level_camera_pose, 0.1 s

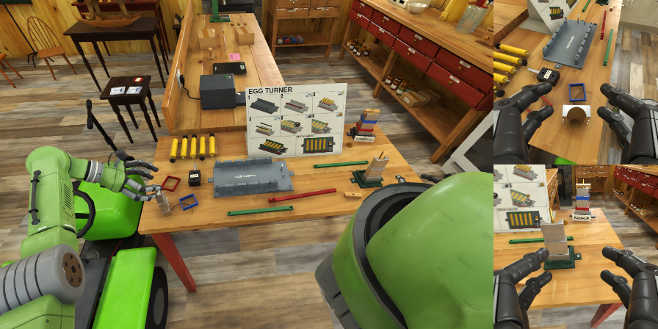R 545 605 481, -5 42 91, 100 0 6, 69, tips 18 -43 146, 18 43 146, -18 43 146, -18 -42 146. L -296 575 460, 71 64 30, 39 0 -92, 63, tips 18 40 147, 18 -40 147, -18 -40 147, -18 40 147. Base. Camera 734, 0 73 68, 100 0 0
R636651370495542591600500506069t500500500i500500500m500500500r500500500 L426644365571564530539500408063t500500500i500500500m500500500r500500500 B500500500

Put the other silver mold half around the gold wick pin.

L427647365571564530539500408063
